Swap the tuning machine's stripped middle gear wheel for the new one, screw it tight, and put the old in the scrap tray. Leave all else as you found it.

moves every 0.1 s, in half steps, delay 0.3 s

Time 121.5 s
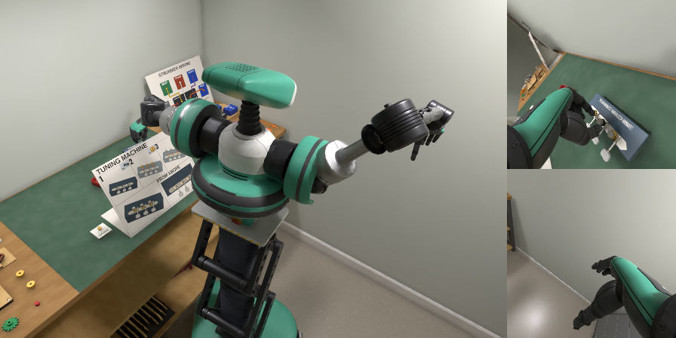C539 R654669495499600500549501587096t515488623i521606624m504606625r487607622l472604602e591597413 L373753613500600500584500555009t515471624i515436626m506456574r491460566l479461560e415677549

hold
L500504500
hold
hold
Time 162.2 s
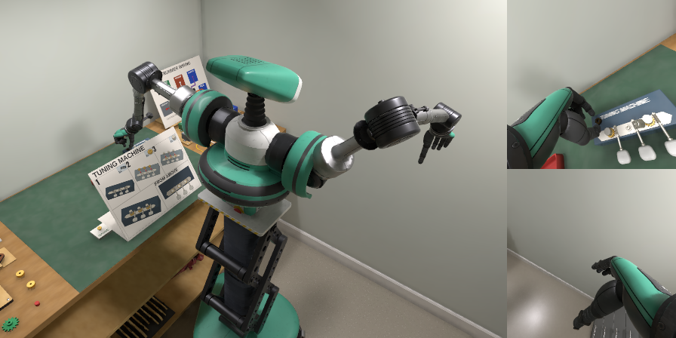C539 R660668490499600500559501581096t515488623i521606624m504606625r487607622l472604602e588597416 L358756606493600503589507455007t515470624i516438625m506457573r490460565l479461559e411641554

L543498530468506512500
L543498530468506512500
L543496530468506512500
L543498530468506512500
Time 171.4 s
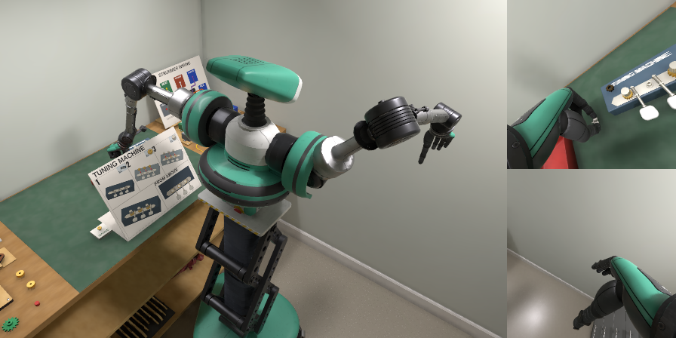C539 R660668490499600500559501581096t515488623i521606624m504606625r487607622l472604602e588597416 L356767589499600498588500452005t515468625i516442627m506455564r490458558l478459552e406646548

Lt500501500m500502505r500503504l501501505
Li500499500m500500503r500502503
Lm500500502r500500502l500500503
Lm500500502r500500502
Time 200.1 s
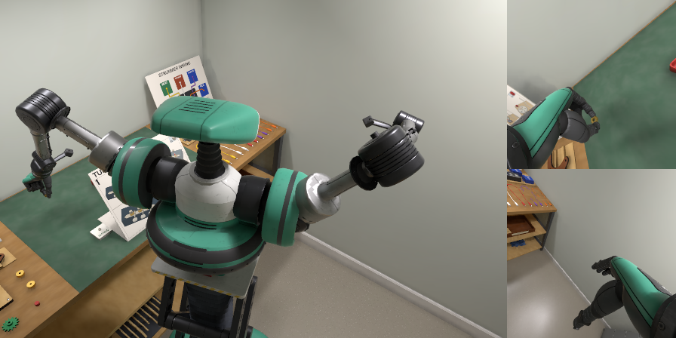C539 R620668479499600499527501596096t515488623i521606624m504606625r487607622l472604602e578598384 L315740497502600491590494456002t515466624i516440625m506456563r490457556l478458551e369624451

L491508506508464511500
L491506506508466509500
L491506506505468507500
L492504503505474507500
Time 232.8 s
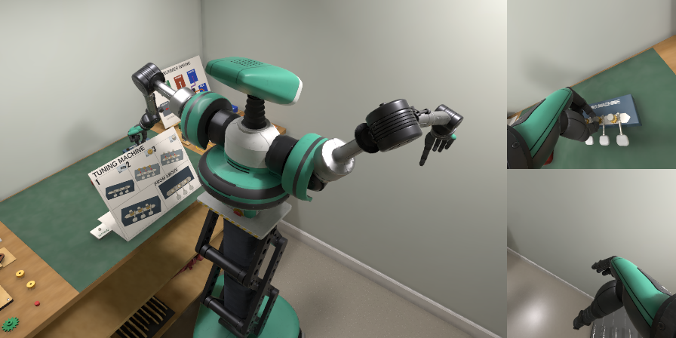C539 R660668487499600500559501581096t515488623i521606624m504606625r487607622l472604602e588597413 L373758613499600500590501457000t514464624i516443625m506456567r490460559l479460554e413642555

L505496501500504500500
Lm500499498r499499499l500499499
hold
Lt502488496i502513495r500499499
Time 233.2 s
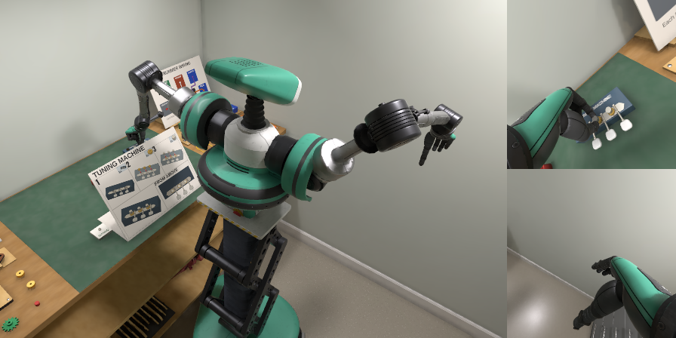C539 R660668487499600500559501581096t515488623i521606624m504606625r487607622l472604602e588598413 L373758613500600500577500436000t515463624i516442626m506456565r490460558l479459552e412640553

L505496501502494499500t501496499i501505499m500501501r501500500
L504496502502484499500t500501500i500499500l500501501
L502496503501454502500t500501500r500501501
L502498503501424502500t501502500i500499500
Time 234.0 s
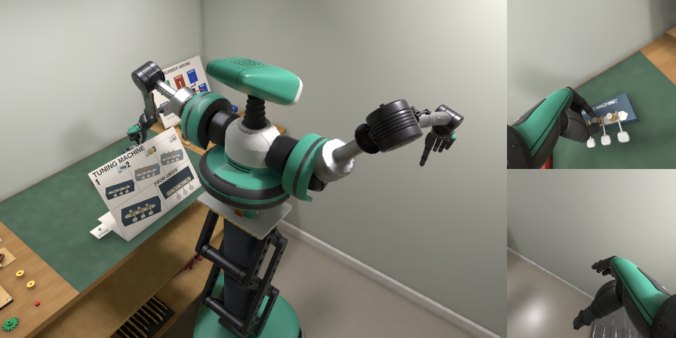C539 R661668487499600500559501581096t515488623i521606624m504606625r487607622l472604602e588598413 L373757614499600501595501469003t514466624i516440626m507456564r490460558l478459553e413642555

L505504497500402500500t500501500m500502504l500500503
L505502497497410499500m500500507r500499504
L506504494497442499500t500501500m500500505r500500504l500500503
L504504495497476499500m500499504r500500502
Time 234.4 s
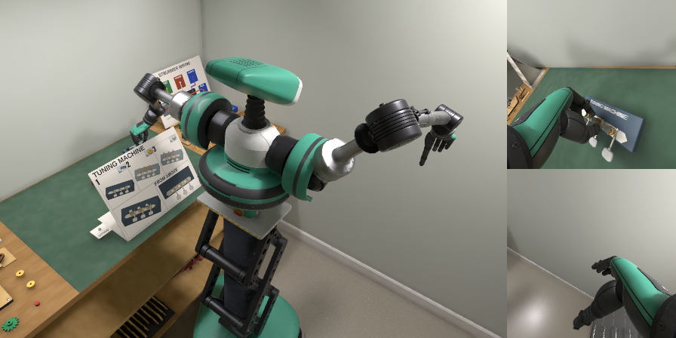C539 R660668487499600500559501581096t515488623i521606624m504606625r487607622l472604602e588598413 L373757614499600501592500538006t515468624i516437626m507456565r490460559l478460553e413655557

L501500497r500500502l500500502
L501500497500500500500m500500502r500500502
Lm500500502l500500501
Lr500500502l501501502
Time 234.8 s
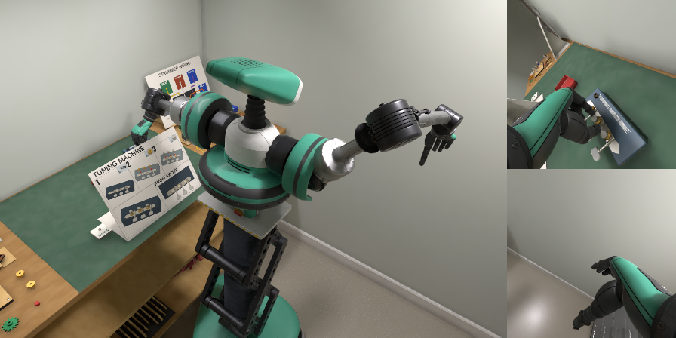C539 R660668488499600500559501581096t515488623i521606624m504606625r487607622l472604602e588598413 L374758613500600499574500567007t515469624i516437626m507457572r491460562l478460557e416669559

Lt500498500i500505499
L501498502t500496500i500507499
L501498502500502500500t500496500i500506500
L500498500500504500500t500496500i500499500
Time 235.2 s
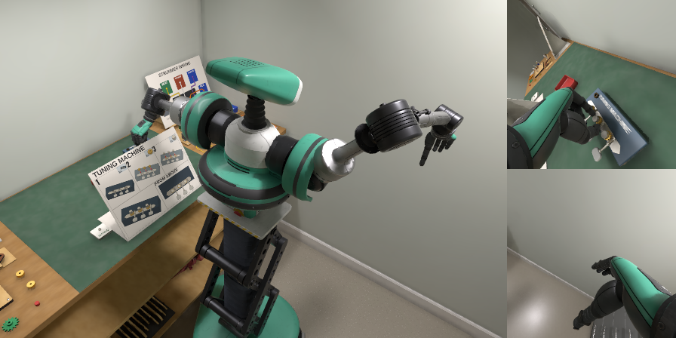C539 R660668487499600500559501581096t515488623i521606624m504606625r487607622l472604602e588598413 L374758613500600500574500567006t515469624i516438626m507457574r491460565l479460559e416669559

L500500500500506500500t500496500i500500499
L500500500500506500500t500501500i501504499
L500500500500512500500t500496499i501510498m500500499l500500499
L498498501500542500500t501494498i502512497m500500497r500500497l500500497
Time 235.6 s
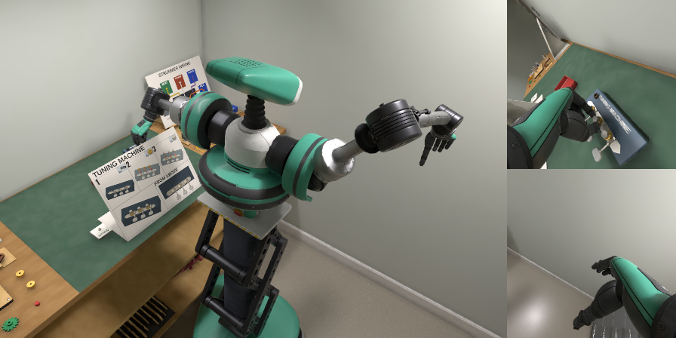C539 R660668487499600500559501581096t515488623i521606624m504606625r487607622l472604602e588598413 L374758613500600500576500565001t515464624i515440626m507457574r491459566l479461559e415668559

L498498504502574499500t501493498i502510497
L498498501501592497500t502492497i502511496m500500497r499500497l501500497
L500498500499596498500t502490497i502513496m500500497r499500497l501499498
L499498503499596498500t502488496i502514495m500500497l501499498
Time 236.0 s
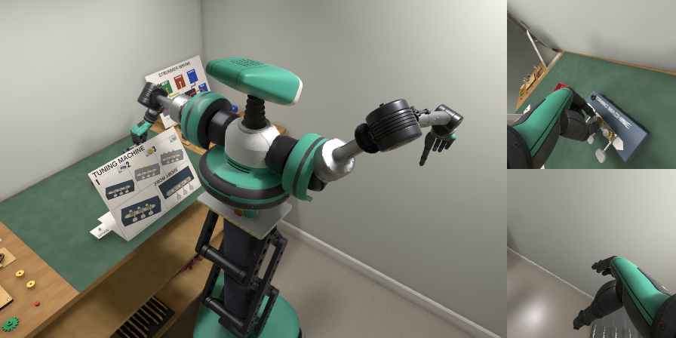C539 R660668487499600500559501581096t515488623i521606624m504606625r487607622l472604602e588598413 L373758613499600500588501548000t514464624i516442626m507456572r491459564l479460557e414663558

L500496504499594498500t502486495i503515494m500500497r500500497l500500498
L502496503502594499500t503485494i503517493m500500497l500500498e500458488
L504496502502588499500t504484494m500500497r500499497l500500498
L504496500501556497500m500500497l500499498
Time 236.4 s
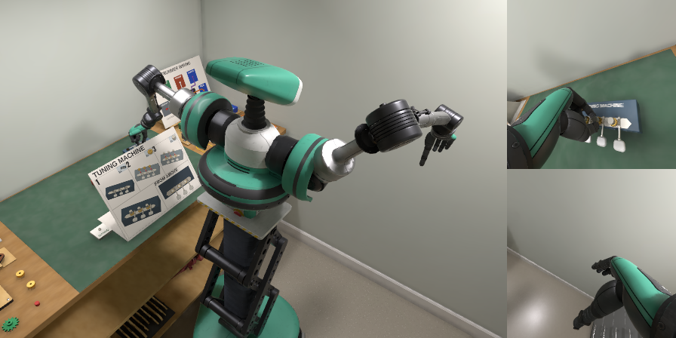C539 R660668487499600500559501581096t515488623i521606624m504606625r487607622l472604602e588598413 L373758613499600499596500473000t514464624i516443626m507456568r490460560l479460554e413643556

Lm500500497r500499498
hold
Lm500499498r500499499l500499499
Lt501488496i502513495m500499499
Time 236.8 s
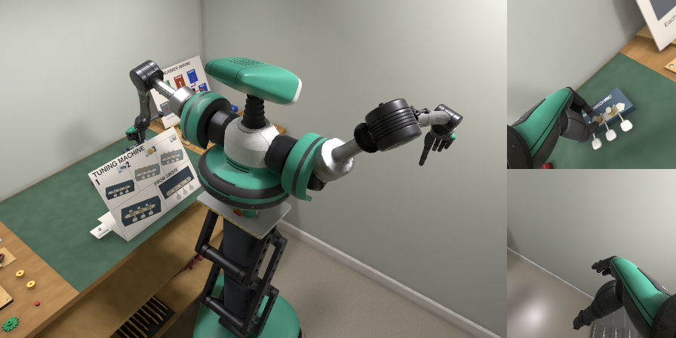C539 R660668487499600500559501581096t515488623i521606624m504606625r487607622l472604602e588597413 L372758613500600500577500436000t515464624i516442626m507456565r490459557l478459552e413640554

L505496501500496500500t501496499i501505499m500500501
L505496501500486500500t500501500i500499500m500501501r500501501l500501501
L504496502503454501500t500502500e503506505
L502498503503422501500t501502500i500500499
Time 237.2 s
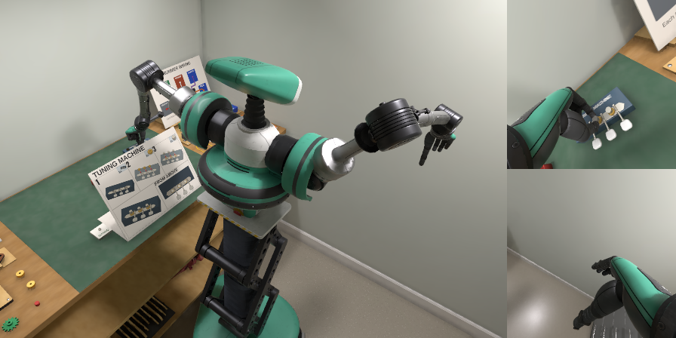C539 R660668488499600500559501581096t515488623i521606624m504606625r487607622l472604602e588597413 L373758613500600500577500436000t515463624i516442626m507455563r490458556l478458551e412640554

L503502501500406500500t501502500i500499500
L502504499497402499500t501502500i500498500
L503504498497400499500
L503504498500400500500i500498500m500500502r500500501l501500501
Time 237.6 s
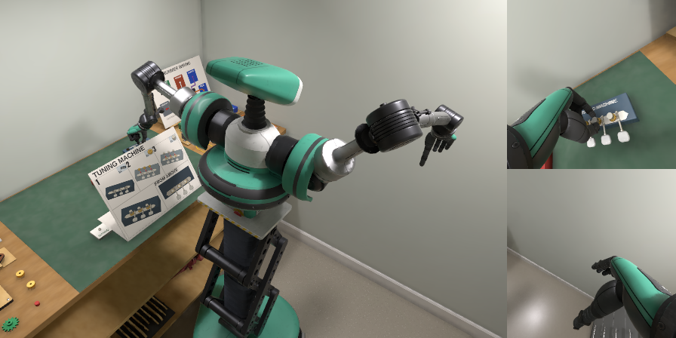C539 R660669487499600500559501581096t515488623i521606624m504606625r487607622l472604602e588598413 L373757614499600501597501477003t515467624i516440626m507456564r490459557l478459552e413644555

L504502500500402500500t500501500m500502504r500502503l501502503
L504502500500408500500m499500506r500501506l501502503
L504502495497440499500m499500504l500501505
L504504495m500500503l500500504
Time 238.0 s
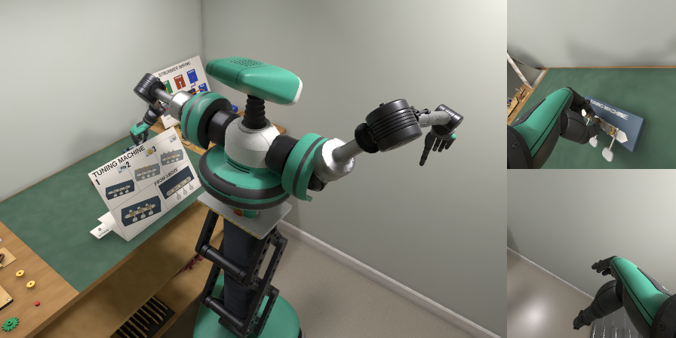C539 R660668487499600500559501581096t515488623i521606624m504606625r487607622l472604602e588598413 L373757614499600501589500545006t516468624i516437626m507457566r490460559l478460553e413660557

Lm500500502r500500502
L501500497m500500502r500500502l501500502
Lt500501501m500500502
Lm500500502r500499501
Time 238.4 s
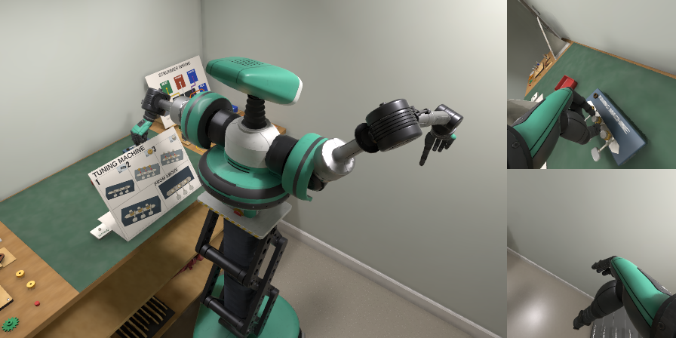C539 R660668488499600500559501581096t515488623i521606624m504606625r487607622l472604602e588598413 L374758613500600500574500567006t515469624i516437626m506457571r490460564l478461558e416669559

Lt500499500i500504499m500499503
Lt500494500i500507500r500500501
L500498500500502500500
L500498500500504500500t500495500i500500499
L502500499500504500500t500499500i501505499
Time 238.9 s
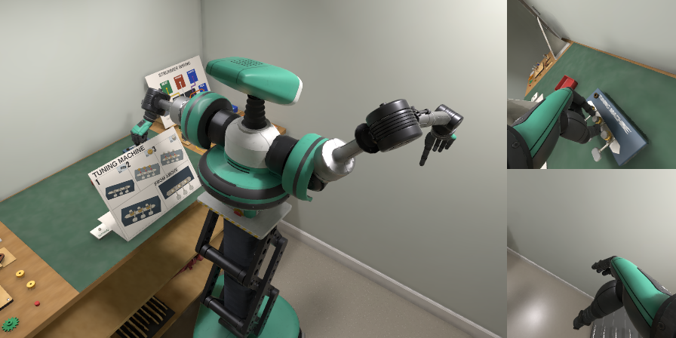C539 R660668487499600500559501581096t515488623i521606624m504606625r487607622l472604602e588598413 L374758613500600499574500567006t515469624i516439625m506457574r490460566l479461560e416669559

L502500499500504500500t500492497i502511497m500500498r500500499l500500499
L500500500500512500500t501486495i503517495m500500497r500500497l500500497
L499500503502544499500t501483493i503520492m500500497
L499498503502576499500m500500497r500500497l501500497
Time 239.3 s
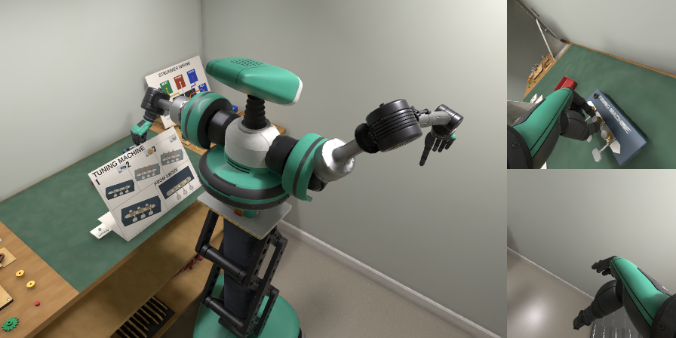C539 R660668487499600500559501581096t515488623i521606624m504606625r487607622l472604602e588598413 L374758613500600500576501565002t515465625i516440626m506456575r490460566l479461560e416668559

L498498501499592498500t503484494m500500497r500500497
L499498503499594498500m500500497r500500497l501499498
L501496502499594498500m500500497r500500497l500500498
L501496502501594497500
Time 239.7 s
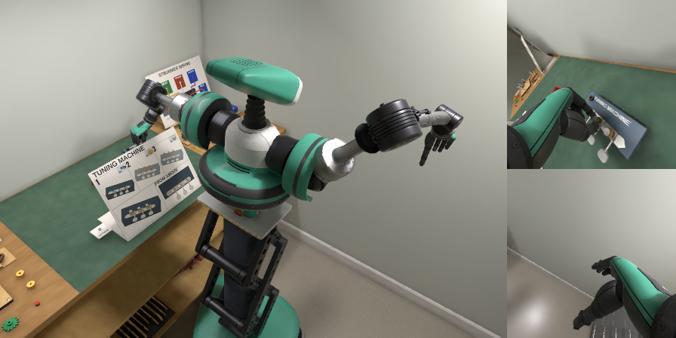C539 R660668487499600500559501581096t515488623i521606624m504606625r487607622l472604602e588598413 L373758613499600500591501541000t514464624i516442626m506456571r490460563l479461557e413658557

L501496502502594499500m500500497r500499497l500500498
L503494501501588497500e492474482
L504496500499556498500t504483494i503518493m500500497l500499498
Lm500500497r499499499
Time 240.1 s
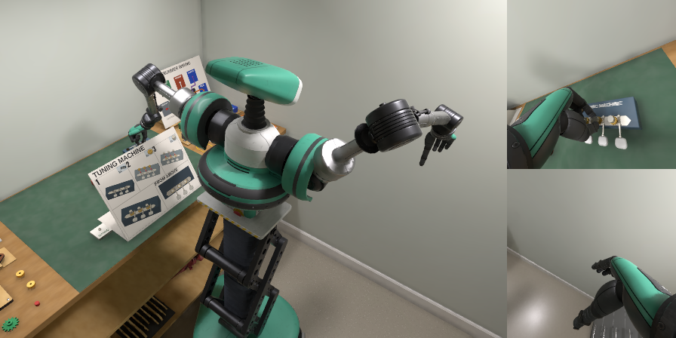C539 R660668487499600500559501581096t515488623i521606624m504606625r487607622l472604602e588598413 L373758613500600500596500473000t514464624i516443626m507456568r491460560l479461554e413643556

L505496501502504499500
L505496501
Lt503485495m500499499r500499499l500499499
hold
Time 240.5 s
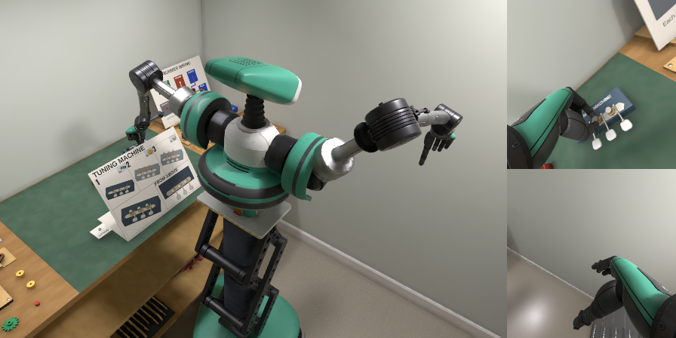C539 R660668487499600500559501581096t515488623i521606624m504606625r487607622l472604602e588597413 L373758613499600499577500436000t515463624i516442626m507456564r490459557l479460552e412640553

L505496501500498500500t502488496i502514495l500499500
L505496501500494500500t501496499i501505499m500501500l500500501
L505496501500484500500t500501500i500499500r500501501l500501501
L504496502503454501500t500501500i500499500
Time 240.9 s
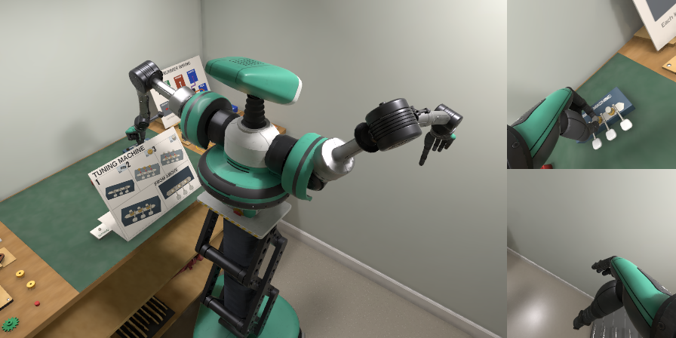C539 R660668488499600500559501581096t515488623i521606624m504606625r487607622l472604602e588597413 L373757613500600500576500435000t515463624i516442626m507455562r490458556l478459551e412640553

L501500502503422501500t500502500i500499500
L501502502500406500500t501502500i500499500
L502504499498402501500t501504499i500497499
L503504498498402501500i499497499
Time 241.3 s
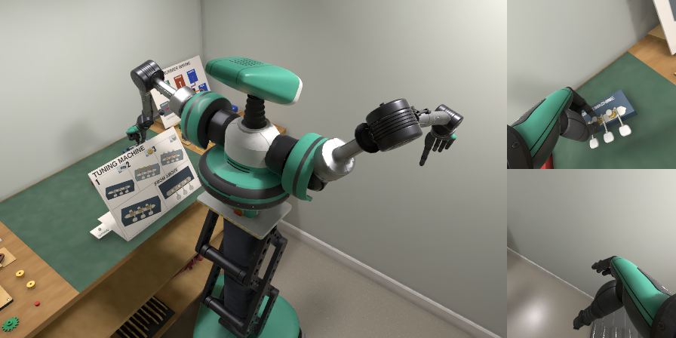C539 R660668487499600500559501581096t515488623i521606624m504606625r487607622l472604602e588597413 L373757614499600501588501453003t514465624i515439627m507456563r490459557l478460552e413640554

L503502498500402500500t500501500m500501503r500500502l501500502
L503502501500402500500t500500501i500499500m500501507l501501504
L504502500499408498500t500500501m500500505r500500504l500501503
L504504495499440498500i500501500m500500503l501502503
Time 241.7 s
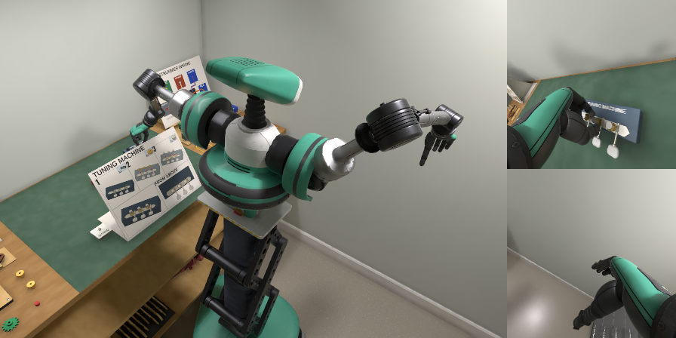C539 R660668487499600500559501581096t515488623i521606624m504606625r487607622l472604602e588597413 L373757614499600501596501529007t515469624i515436626m507456563r490459558l478460552e413654557

L504502495m499500502l501501503
Lr500500502
Lm500500502r500500502
Lm500500502r500500502l500500501
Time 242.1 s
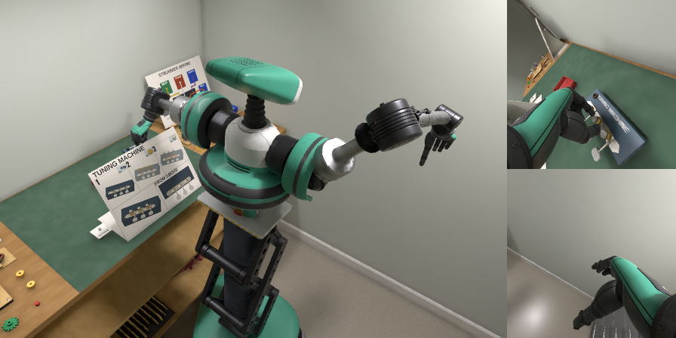C539 R660668488499600500559501581096t515488623i521606624m504606625r487607622l472604602e588597413 L374758613500600500574500567007t515469624i515436626m507457569r490459561l479462556e416668559

Lm500500502r500500502l500500501
Lt500495500i501506500m500499504r500501503l500499502
Ll500499501
L500500500500502500500t500495500i501507500
